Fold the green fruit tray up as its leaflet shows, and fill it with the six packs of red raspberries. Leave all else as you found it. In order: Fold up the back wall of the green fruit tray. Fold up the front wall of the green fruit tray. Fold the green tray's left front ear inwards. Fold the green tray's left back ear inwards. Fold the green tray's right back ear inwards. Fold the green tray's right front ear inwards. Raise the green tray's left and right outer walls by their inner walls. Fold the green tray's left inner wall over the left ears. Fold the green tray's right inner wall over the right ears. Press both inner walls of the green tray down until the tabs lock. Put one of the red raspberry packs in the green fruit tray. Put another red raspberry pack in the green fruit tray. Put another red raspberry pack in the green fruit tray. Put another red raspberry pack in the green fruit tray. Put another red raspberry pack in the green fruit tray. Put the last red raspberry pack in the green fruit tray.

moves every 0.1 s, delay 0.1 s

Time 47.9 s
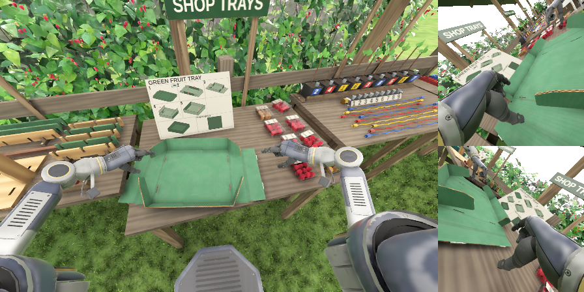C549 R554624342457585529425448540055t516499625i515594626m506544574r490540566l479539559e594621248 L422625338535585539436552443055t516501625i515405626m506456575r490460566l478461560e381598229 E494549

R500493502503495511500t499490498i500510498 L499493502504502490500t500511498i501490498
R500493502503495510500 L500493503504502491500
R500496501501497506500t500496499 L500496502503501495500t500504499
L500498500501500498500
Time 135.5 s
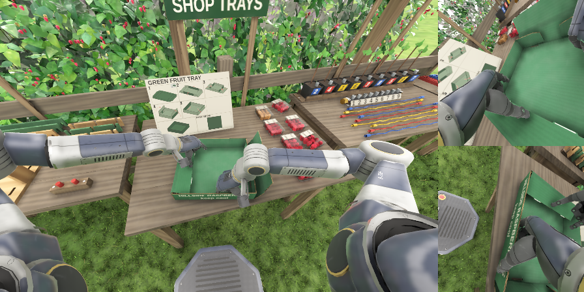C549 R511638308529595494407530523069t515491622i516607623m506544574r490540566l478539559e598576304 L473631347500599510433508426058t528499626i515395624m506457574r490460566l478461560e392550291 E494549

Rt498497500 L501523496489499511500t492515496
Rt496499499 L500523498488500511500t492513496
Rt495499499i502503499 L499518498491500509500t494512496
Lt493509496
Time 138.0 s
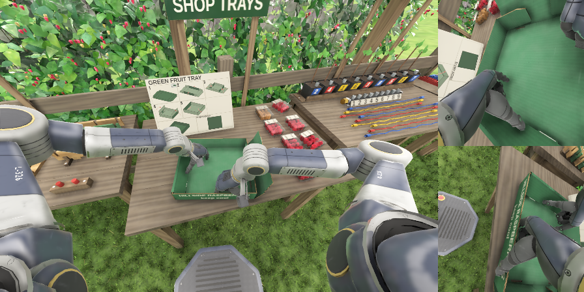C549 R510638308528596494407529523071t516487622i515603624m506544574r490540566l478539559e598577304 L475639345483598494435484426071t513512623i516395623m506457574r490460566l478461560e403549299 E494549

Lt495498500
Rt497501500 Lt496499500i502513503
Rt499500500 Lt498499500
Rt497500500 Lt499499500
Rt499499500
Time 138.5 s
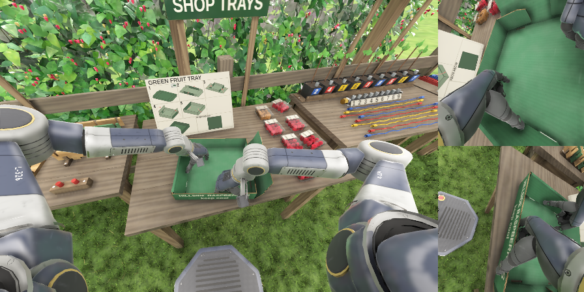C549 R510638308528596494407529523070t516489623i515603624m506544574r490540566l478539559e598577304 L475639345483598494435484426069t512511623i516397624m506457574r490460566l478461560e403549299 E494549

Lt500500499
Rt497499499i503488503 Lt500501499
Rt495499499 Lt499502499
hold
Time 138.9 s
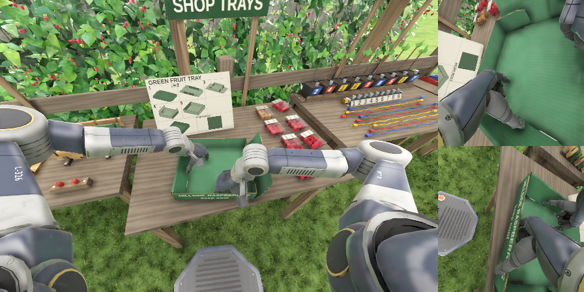C549 R510638308528596494407529523070t517489623i515603624m506544574r490540566l478539559e598577304 L475639345483598494434484426067t513510623i516399625m506457574r490460566l478461560e403549299 E494549

Rt495498499
Rt496498498 Lt498502499i500509502
Lt498503499
Lt497503499
Rt501500500 Lt497502499
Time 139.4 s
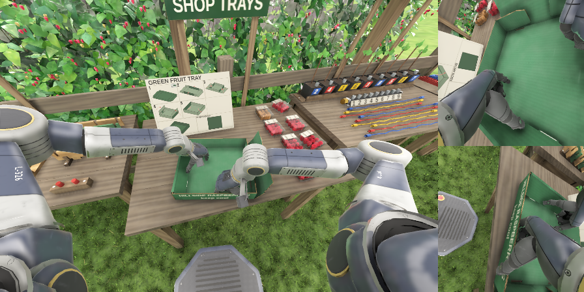C549 R510638308528596494407529523070t515488622i515603624m506544574r490540566l478539559e598577304 L475639345483598494434484426067t513510622i516400625m506457574r490460566l478461560e403549299 E494549

Rt498502500 Lt498501500
Rt503502501 Lt498500500
Rt502503501
Rt498504501 Lt500500499
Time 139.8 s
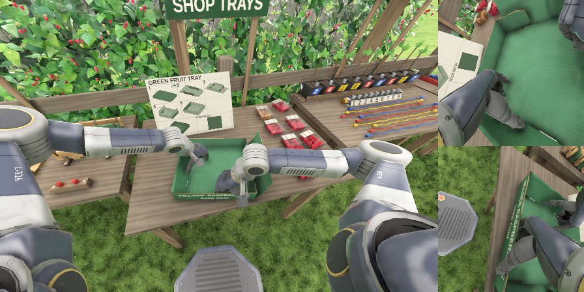C549 R510638308528596494407529523070t516489622i516603624m506544574r490540566l478539559e598577304 L475639345483598494434484427067t512510623i516400625m506457574r490460566l478461560e402549299 E494549

Rt497501501 Li500509502
Rt500498501 Lt500499500
Lt498499500
Rt497498499 Lt499498500
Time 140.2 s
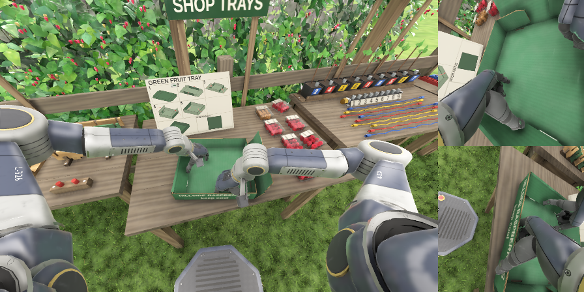C549 R510637308529596494407529523071t518488623i515603624m506544574r490540566l478539559e598577304 L475639345483598494434484427066t513509623i515400625m506457574r490460566l478461560e402549299 E494549

hold
hold
Rt496499499 Lt499499500
hold
Rt495499499 Lt499500500
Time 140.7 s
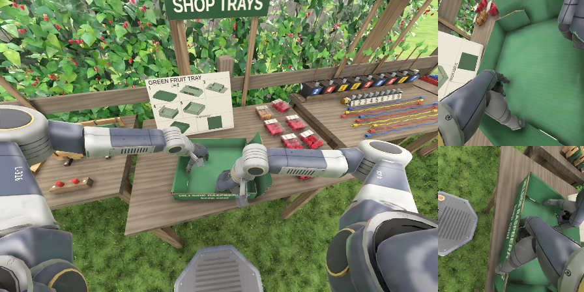C549 R510638308528596494407529523070t516489623i515603624m506544574r490540566l478539559e598577304 L475639345483598494434484427065t514508622i515399625m506457574r490460566l478461560e402549299 E494549

R504505498
R505494497499502498500t496498499e501492501 Lt499500500
R505478496500507502500 Lt500500501
R502461497502509508500t500499500i499504500 Lt500499500
R502453499503508510500t503500501i498512498 Lt501500500
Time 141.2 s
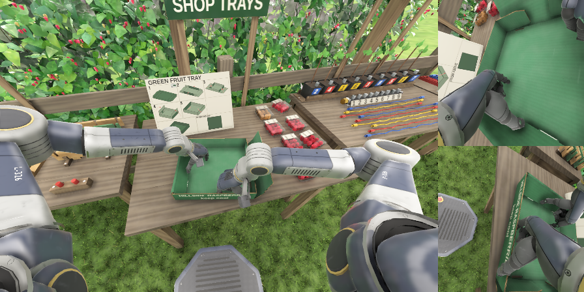C549 R511633307526596493408527528066t512487622i518592627m506544574r490540566l478539559e600575302 L475639345483598494434484427064t514508623i515400625m506457574r490460566l478461560e402549299 E494549

R506456506505507511500i498511497e524492476
R512462515506508512500i498507498e527498467
R517470523506509513500e526506460
R520476528506510513500e523511458
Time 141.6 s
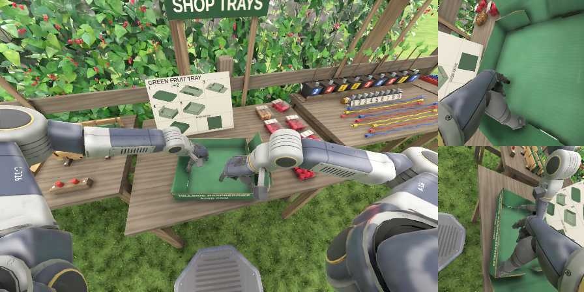C549 R514615310508600498409508541072t515487623i516604624m506544574r490540566l478539559e610572291 L475639345483598494434484427063t516507623i515400625m506457574r490460566l478461560e402549299 E494549

R523480529507510512500i500501500
R526483529507510512500
R531486529507510511500
R536489528508510510500 Li501508502
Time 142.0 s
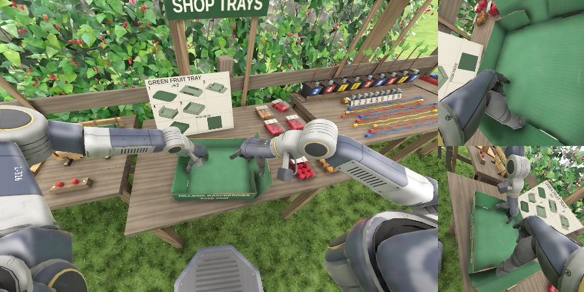C549 R525605325487599510419483556072t515487623i515605624m506544574r490540566l478539559e619581267 L475639345483598494434484427063t516507623i515400625m506457574r490460566l478461560e402549299 E494549

R540493526508510510500e500523457
R542495524508509509500e496523461
R541500523508509508500e492525468 Lt499501500i501507501
R538507523507509508500e488527474
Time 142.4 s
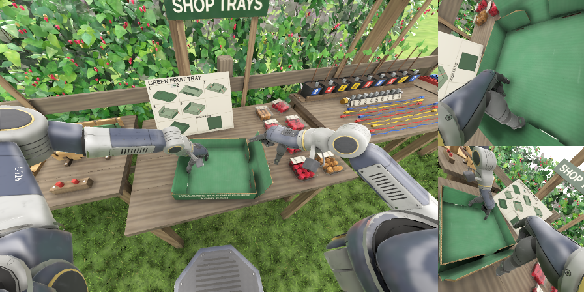C549 R541602336476594523430467563073t515487623i515606624m506544574r490540566l478539559e618589253 L475639345483598494434484427063t516507623i515400626m506457574r490460566l478461560e402549299 E494549

R526522516505506506500e484528479 Li501506501
R510539507503503502500e482528483
R493537502 Li500507502
R479522500
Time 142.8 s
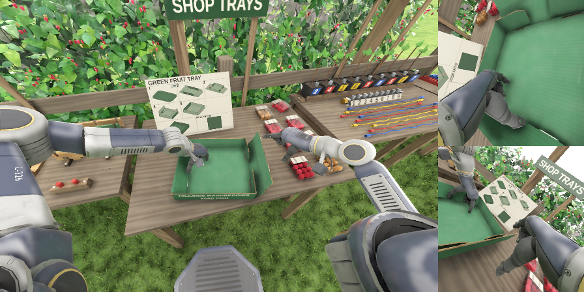C549 R552613344470590533439456566073t515487623i515606624m506544574r490540566l478539559e610604243 L475639345483598494434484427063t516507623i515400625m506457574r490460566l478461560e402549299 E494549

R471509499 Li500508502
R468502499
R468498499499500499500 L494508498
R470495500498500498500 Li501507501
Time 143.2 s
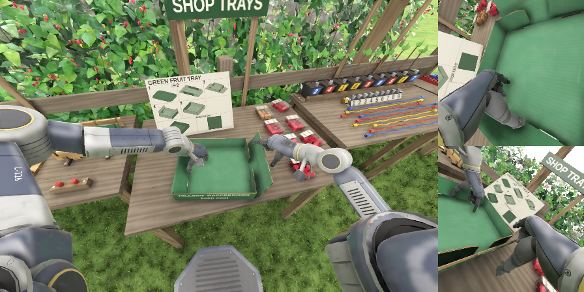C549 R540617344471590533439456566073t515487623i515606624m506544574r490540566l478539559e609606249 L475639345483598494434484427063t516507623i515400625m506457574r490460566l478461560e402549299 E494549

R471495500497500497500
R471496500497500497500 Li501506501
R472499501497500497500t500501500e497497530
R472503501496500497500 Li501507502
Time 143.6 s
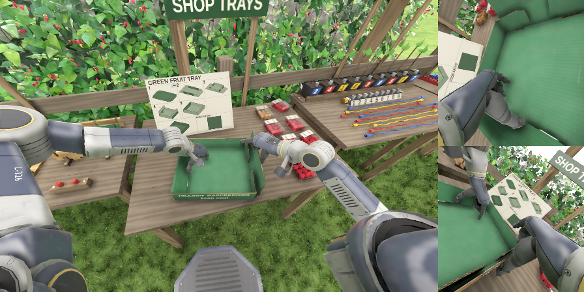C549 R528616344474592528437462568073t515487623i515606624m506544574r490540566l478539559e608605262 L475639345483598494434484427063t516507623i515400625m506457574r490460566l478461560e402549299 E494549

R474510501496500496500 Li501508502
R477516501496500496500t502502501
R481520500498502493500t505505502 L495508497500500505500i501508502
R485524500501503489500t508507503 L495508497503500508500e513493507
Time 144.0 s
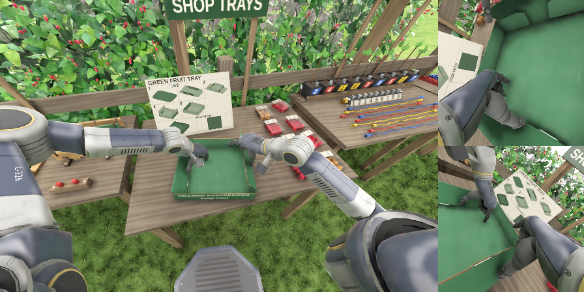C549 R518619344481596523435470570078t509482620i515606624m506544574r490540566l478539559e604605274 L475640345483598495434484427063t516507623i515400625m506457574r490460566l478461560e403549300 E494549

R489526499504503487500t510508504 L495508497506501509500i501509502
R492527499505504487500t512510504 L495508497507501509500
R494528500504503487500t513511505 L494506497508500506500i501508502
R496531501501502486500t514512505 L494504497509499502500
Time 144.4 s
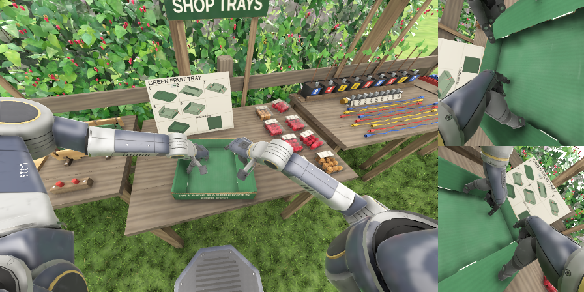C549 R515626344501596527433480572077t508483620i515606624m506544574r490540566l478539559e599607280 L475640345474596505433486427063t516507623i515400625m506457574r490460566l478461560e406547301 E494549

R500534502499502487500t515511504e489503510 L495502498510499499500i501506501
R502529502498501488500 L497500498510500498500i500502500
R503517500498500492500 L498498498508500499500i500496499
Rt498498499 Li499489498
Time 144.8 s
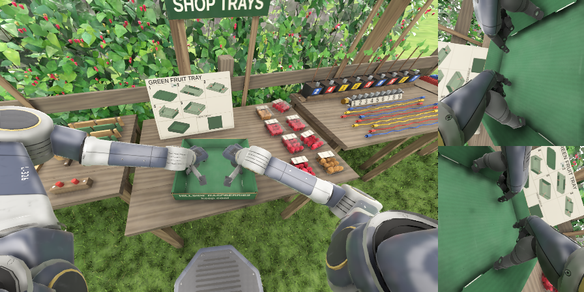C549 R515638344524594523433499574064t525496625i515606624m506544574r490540566l478539559e593606289 L474640343474594521434498425059t516507623i516407627m506457574r490460566l478461560e402552298 E494549

Rt496495499 Li499489497
Rt495493498 Li499492498
Rt493492498
Rt491491497
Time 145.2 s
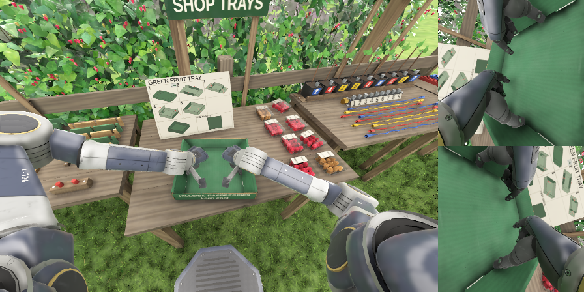C549 R515639344525594523433499574064t524496625i515606624m506544574r490540566l478539559e593607289 L474639343474594522434499425065t516506623i515395624m506457574r490460566l478461560e402552298 E494549

R503502499500500499500t490490496
Rt490490496
Rt491492496
Rt493494497
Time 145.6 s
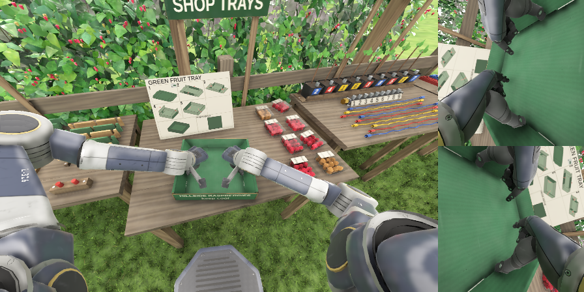C549 R515639344525594523433499574069t519491623i515606624m506544574r490540566l478539559e592607289 L474639343474594522434499425065t517505623i515395624m506457574r490460566l478461560e402552298 E494549

Rt493496498
Rt494498499 Lt497502500
Rt494500500 Lt496502500
R502500500t495501500
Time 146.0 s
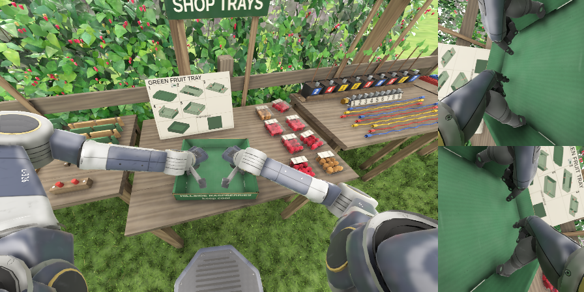C549 R515639344525594523433499574070t515490622i515606624m506544574r490540566l478539559e592607289 L474639343474594522434500425064t518505624i515395624m506457574r490460566l478461560e402552298 E494549

Rt495502500 Lt496503499
Rt496502500 Lt496503499
Rt497501500
Rt498499500
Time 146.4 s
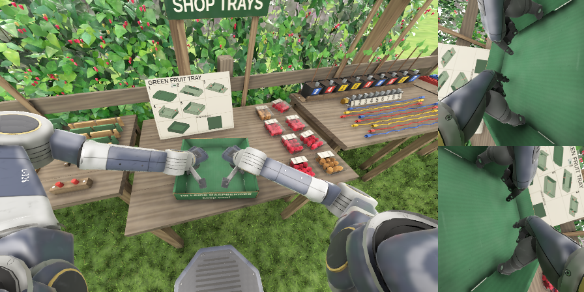C549 R515639344525594523433500574066t514494623i515606624m506544574r490540566l478539559e592607289 L474639343474594522434500425063t517504624i515395624m506457574r490460566l478461560e402552298 E494549

hold
hold
Rt499498500 Lt496503499
hold
hold
Rt500498499
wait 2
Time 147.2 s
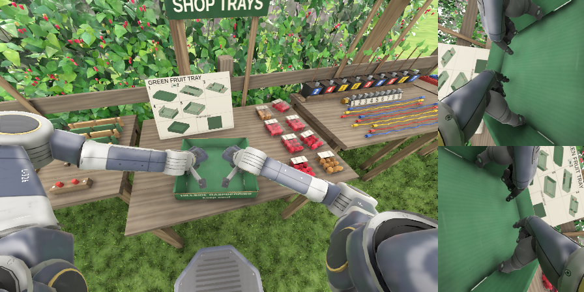C549 R515639344525594523433500574066t515494623i515606624m506544574r490540566l478539559e592607289 L474639343474594522434500425063t516504624i515395624m506457574r490460566l478461560e402552298 E494549

Rt500499500
hold
Rt501499500
hold
hold
Lt496503499
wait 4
Rt501498500 Lt496502500
hold
Lt496503499
hold
Rt500497499
hold
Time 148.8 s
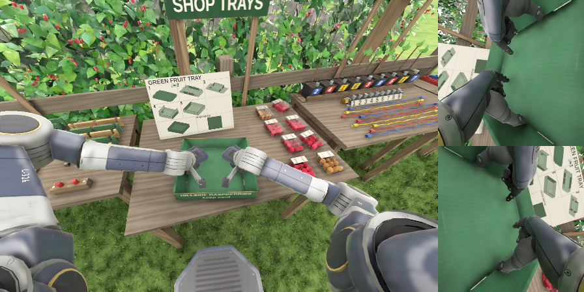C549 R515639344525594523433500574065t516495624i515606624m506544574r490540566l478539559e592607289 L474640343474594522434500425063t516504624i515395624m506457574r490460566l478461560e402553298 E494549

hold
Rt500498500
Lt497503499
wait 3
Rt499497499
R502501499
R506501500 L494500501
R511501501 L488500502
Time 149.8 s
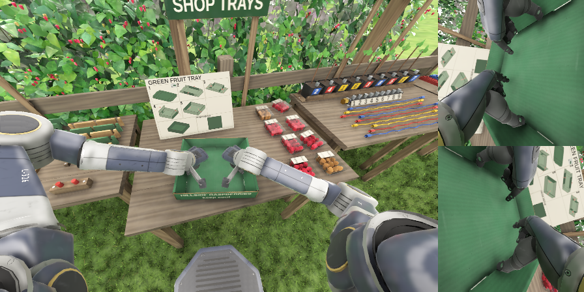C549 R515639344525594523433500574065t516495624i515606624m506544574r490540566l478539559e592607289 L474640343474594522434500425063t516504624i515395624m506457574r490460566l478461560e402553298 E494549

R514501501 L485499502e492495493
R515499501t496496499 L484499502e493493493
R517500503t493494499 L482499503
R518501504t489491498 L480500504t490509499
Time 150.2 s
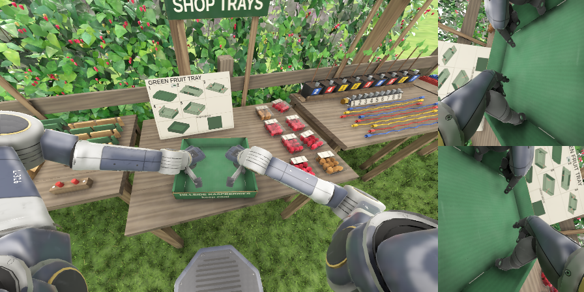C549 R519638345524594523433499574058t525502625i515606624m506544574r490540566l478539559e596606286 L470638344475594522434500425057t522498624i515395624m506457574r490460566l478461560e399550296 E494549

R520501504t486489498 L480501505t487511498
R521501504 L478501505t483513498
R522502505t481485498 L476502506t482516498
R523502505t477482499 L475502506
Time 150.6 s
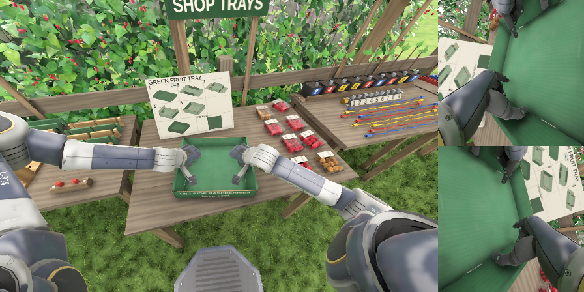C549 R523637345523595522433499575048t534512624i515606624m506544574r490540566l478539559e599605283 L466637345476595522434501425046t531487624i515395624m506457574r490460566l478461560e396548293 E494549

R525502506e515491488 L473502506t475522498
R526502506t467476498 L472502506t467524498
R523502505501498496500t464471497 L474503505t462529497
Rt461466497 Lt460534497
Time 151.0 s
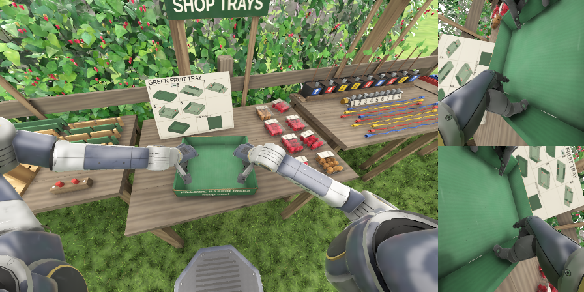C549 R527636346522595522434498575036t539524623i515606624m506544574r490540566l478539559e602604280 L463637345478595521434502425035t538476623i515395624m506457574r490460566l478461560e393547291 E494549

R518505504t462465497 Lt463538496
Rt463463496 Lt461541494
Rt461462494 Lt458543492
Rt460459493 Lt455544490
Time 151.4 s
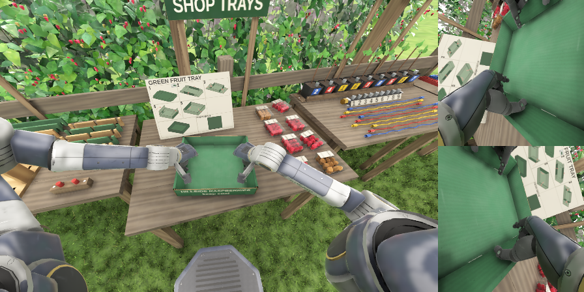C549 R527636346523595522435498576038t537522623i515606624m506544574r490540566l478539559e601604282 L463636345477595521435502424036t535477624i515395624m506457574r490460566l478461560e394547291 E494549

Rt458457491 Lt454546488
Rt457455490 Lt454548486
Rt454453487 Lt455551484
Rt454450485 Lt454553482
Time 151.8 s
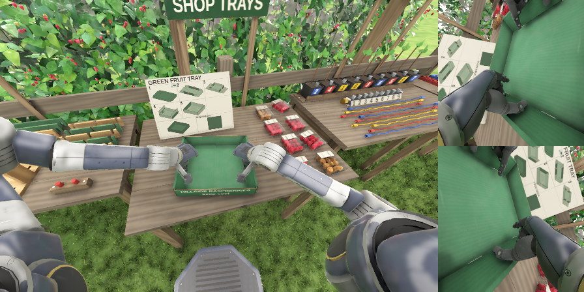C549 R526636346522595523435497576040t537520623i515606624m506544574r490540566l478539559e601604281 L464636345478595521435502424038t534479625i515395624m506457574r490460566l478461560e394547291 E494549

Rt452447482 Lt454556477
Rt453444478 Lt457555476
Rt453444477 L476506504t460554476
R521507504t453446477 Lt461548476
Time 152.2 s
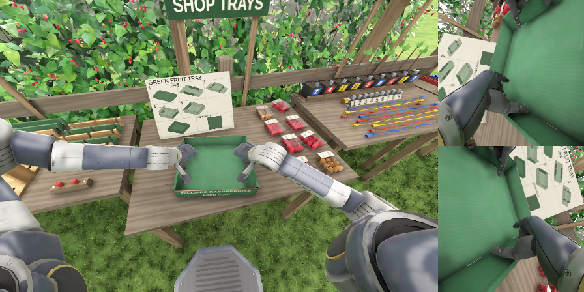C549 R527635346521595522435497576044t538516625i515606624m506544574r490540566l478539559e602604281 L463636345478595521435502424049t531490627i515395624m506457574r490460566l478461560e394547291 E494549

R521507503 L475505504
R522505504t456455477 L474504504
R524505504 L473504504t457542477
R524505504t454457478 L472505504
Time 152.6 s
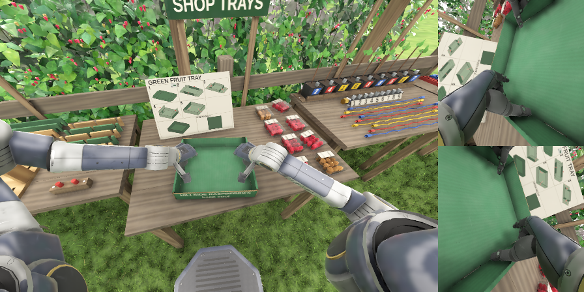C549 R527636346521595522435497576054t538506625i515606624m506544574r490540566l478539559e602604280 L463636345479595521436502423056t536497625i515395624m506457574r490460566l478461560e393547290 E494549

R523505504t450458478
Rt453457480 L474505504t453540479
Rt448459479 Lt450540479
Rt448459480 Lt449539479
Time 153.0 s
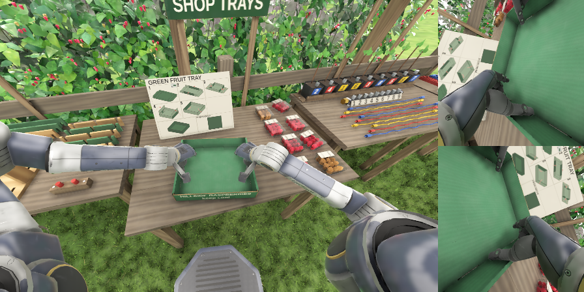C549 R528636346521595522436497577055t543505624i515606624m506544574r490540566l478539559e602604280 L462636345478595521437503422057t541498624i515395624m506457574r490460566l478461560e393548290 E494549

Rt446460480
Rt446462481 Lt452540480
Rt450461482 Lt448539479
Lt449539479
Rt446462481 Lt452539480
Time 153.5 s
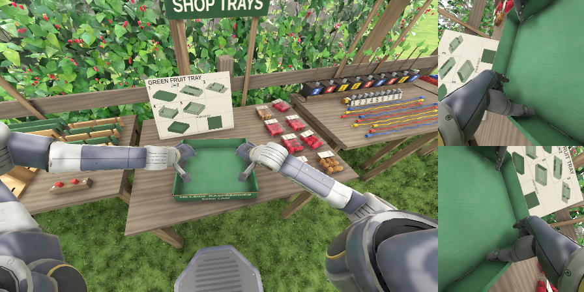C549 R528636346522595522437497577057t544502623i515606624m506544574r490540566l478539559e602604280 L462636345478595520437502422058t542499624i515395624m506457574r490460566l478461560e393548290 E494549

Lt448539479
Lt448539480
Lt451539480
Lt447538480
Lt448539480
Lt451539481
Lt447538480
Lt448538480
Lt451539481
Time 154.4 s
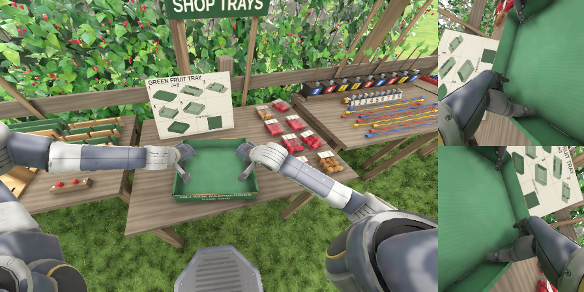C549 R528636346522595522437497578059t544501623i515606624m506544574r490540566l478539559e602604280 L462636345478595520438502422058t543499624i515395624m506457574r490460566l478461560e393548290 E494549

Lt447538480
Lt448538480
Lt451539480
Lt447538479
Lt448539479
Lt451539480
Lt447538479
Lt448538479
Lt451539480
R521504504502494495500 L476504505502505505500t447538479
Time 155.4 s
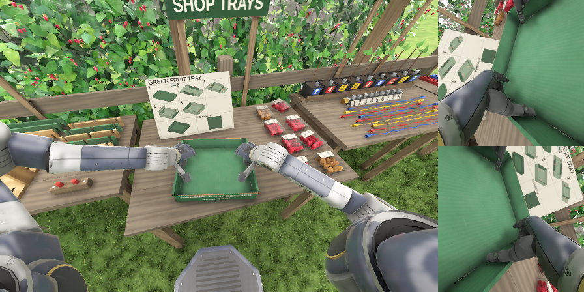C549 R528636346522595521437497578059t544501623i515606624m506544574r490540566l478539559e602604280 L461636345478595520438503422059t543500623i515395624m506457574r490460566l478461560e392548290 E494549

R519503505505498498500 L478503505505501501500t451539481e487506487
R517502505507501502500 L480502505509497498500t445536480
R515501505509503504500t446467482 L482501504510496496500t449535481
R513500505510504504500t452469483 L484501504510495495500
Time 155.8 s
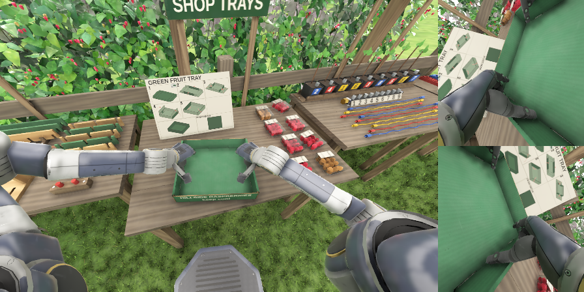C549 R528635347518595525443489581064t542496623i515606624m506544574r490540566l478539559e601608275 L461636346482595525444511418065t543506622i515395624m506457574r490460566l478461560e389555287 E494549

R512500504510504504500t450473483 L485500505511495495500t454528483
R511500504509504504500t454477485 L488500505511495495500
R510500504509504505500t456482486 L489500505510494495500t457519485
R509500505509505505500t459485487 L489501505509493495500t459515487e495529480
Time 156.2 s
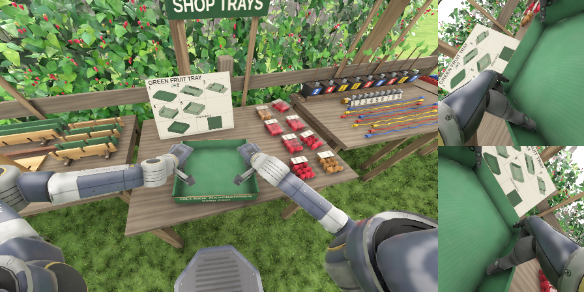C549 R527634348509593536460470587080t531480620i515606624m506544574r490540566l478539559e593620261 L462634348492593537462531413082t531523618i515395624m506457574r490460566l478461560e384578278 E494549

R509500505507506505500t460491489 L488501505507491495500t462509489e498524484
R510500506505508505500t463496491 L487501506505489496500t463504492e501521488
R511501506504509504500t466500493 L486501507504488496500t467500494e502518491
R512502507502509504500t470504496 L486502507502489496500t470496497
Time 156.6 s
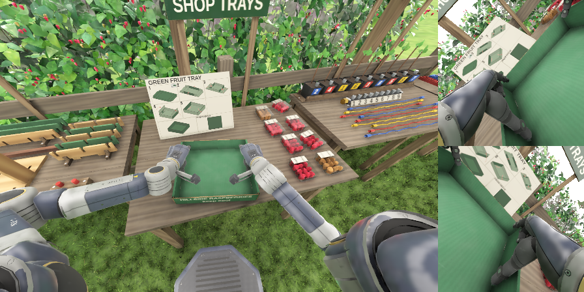C549 R528633350503590543480458589089t517471615i515606624m506544574r490540566l478539559e583627253 L461634349494591542485541410089t519530615i515395624m506457574r490460566l478461560e387590275 E494549

R513504507497509501500t473508498 L486504507498490499500t474492499
R513506506494508498500t476511500 L486507506495492501500t476489501
R511508505493503497500t478513500 L488508506494496502500t477487502
R510509505494500497500t480515501 L489509505493499502500t479484502m500500502
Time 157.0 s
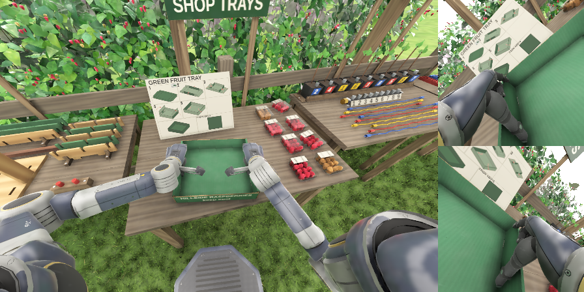C549 R529634352505593537497463593086t510474617i515606624m506544573r490540566l478539559e575631256 L459635351493593536502536407087t512528616i515395624m506456572r490460566l478461560e390593278 E494549

R510510506493499497500t482516502 L488511506493500502500t480482503
R510511507493499497500t481518502m500499502 L488512506494500502500t482483502m500500503
R510511506t481519502 L488512506t482482502m500500504
Rt482520502 Lt483482502m499500506
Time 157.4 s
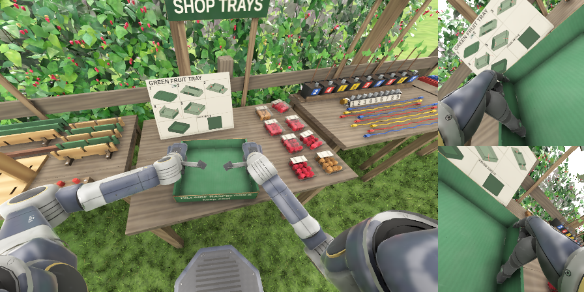C549 R529635353506595529498471596082t511478619i515606624m506545569r490540566l478539559e576630263 L459636352492596528504528404080t512520620i515395624m507455568r490460566l478461560e391591281 E494549

Rt483521503m500498505 Lt483481502
R509510506t485521503m500498505 L489511505t482482502m499501507
R507510505499501500500t486520502m500497506 L492510505500498500500t483483501m500501508
R504510505500504501500t487517501 L495510504501495498500t484484501m500501509
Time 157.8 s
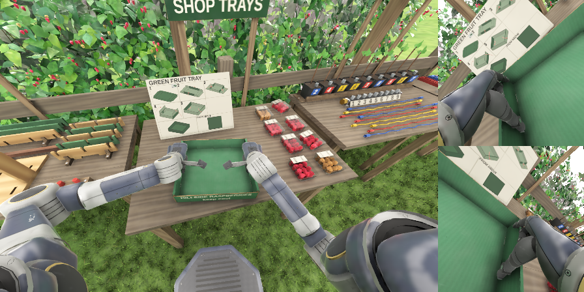C549 R529635353507596529498471596073t511487622i515606624m506545569r490540566l478539559e576630263 L459636352491596527504528404072t512512623i515395624m506456568r490460566l478461560e392592282 E494549

R501510504501505502500t489513501m500498507 L497510504501494498500t487487501m500500509
R499510503501505502500t492510501i499500500m500498508 L497508504501495498500t491491500m500500509
R501509503t496505501i499500500m500498509 L496508503500497498500t495495500m500499509
Rt500501500m500499509 Lt497499500r500501501
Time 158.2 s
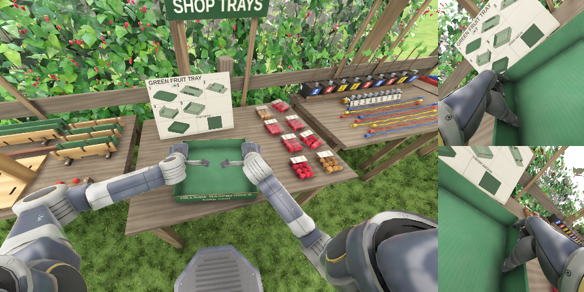C549 R528635353506595530506469595061t504498624i515606624m506543572r490540566l478539559e573630263 L460636352492595529512530405062t503503624i515395624m506457574r490459565l478461560e394595282 E494549

R504507503499500501500t503497500 Lt500502500m499499507
Rt504494499r500500501 Lt502503499m499498504
Rt509491499m499502503 Lt506505500
Rt509491499m499503503 Lt507506499m500497503
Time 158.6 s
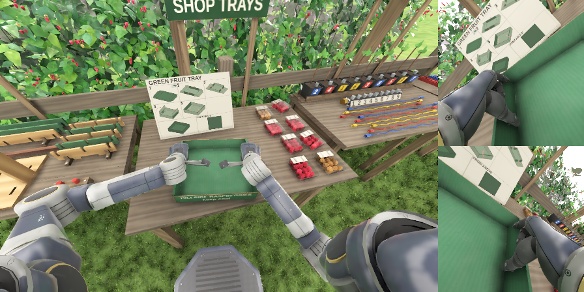C549 R528636353506595531506469595062t506496624i515605624m507540577r490540566l478539559e573631262 L460636352492595529512530405062t504504624i515395624m506459577r490459565l478461560e394595282 E494549

Rm499503502 Lt508507499m500497503r500502502
Rt503497500m500503502 Lt506505499m500497503
Rm500503502r500499502 Lt504503500m500497502
Rt501500500 Lm500498503
